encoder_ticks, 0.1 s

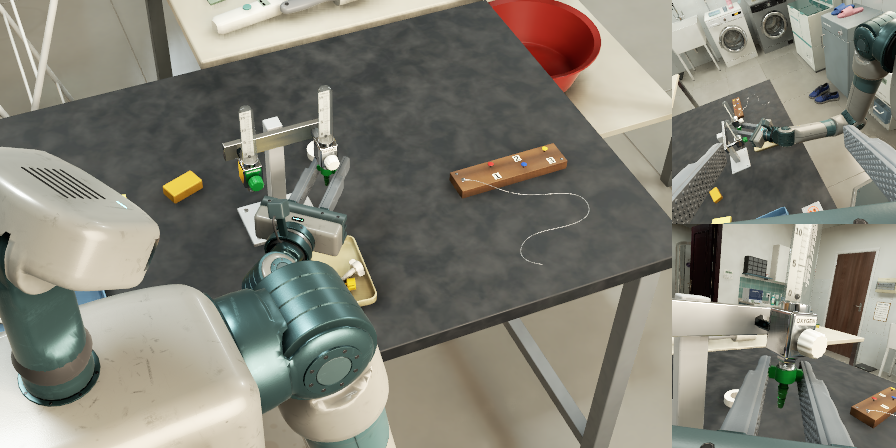R joints -2 12 4 114 -57 -49 -120, 597 -507 140, 72 -69 0, -69 -72 -1, 30. L joints 83 33 -33 106 -54 87 -24, 468 62 584, -21 -83 -51, -95 31 -11, 128. Torso joints 749. Camera -565 27 1329, 63 -29 -72, -43 -90 -1
2021,2180,2094,3350,1403,1486,688,30,2992,2428,1677,3259,1435,3041,1775,128,749

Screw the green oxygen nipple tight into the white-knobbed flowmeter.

2011,2194,2093,3352,1416,1504,693,0,2992,2428,1677,3258,1435,3041,1774,128,749
